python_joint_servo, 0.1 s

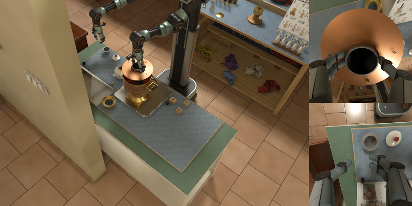R joints 18 25 67 23 -87 -99, 499 -435 149, 0 0 -100, 0 100 0, 40, tips 0 -29 145, 12 28 146, -12 27 146. L joints 55 -11 48 -7 -102 82, 662 133 345, 1 1 -100, -27 -96 -1, 76, tips 0 50 145, 12 -42 147, -12 -43 147. Torso joints 928. Base. Camera 1617 1010 1664, -48 -37 -80, -64 77 4
right.servo_j([0.309, 0.432, 1.177, 0.410, -1.518, -1.729])
right.gripper.move(0.040)
right.move_thumb(0.000, -0.029, 0.145)
right.move_index(0.012, 0.028, 0.146)
right.move_middle(-0.012, 0.027, 0.146)
left.servo_j([0.957, -0.191, 0.833, -0.120, -1.786, 1.428])
left.gripper.move(0.076)
left.move_thumb(0.000, 0.050, 0.145)
left.move_index(0.012, -0.042, 0.147)
left.move_middle(-0.012, -0.043, 0.147)
torso.move(0.928)
base.move(0.000, 0.000, 0.000)

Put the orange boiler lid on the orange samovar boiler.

right.servo_j([0.308, 0.432, 1.178, 0.410, -1.518, -1.729])
right.move_middle(-0.012, 0.028, 0.146)
left.servo_j([0.954, -0.190, 0.824, -0.119, -1.775, 1.429])
left.gripper.move(0.061)
left.move_thumb(0.000, 0.022, 0.142)
left.move_index(0.012, -0.018, 0.143)
left.move_middle(-0.012, -0.020, 0.143)
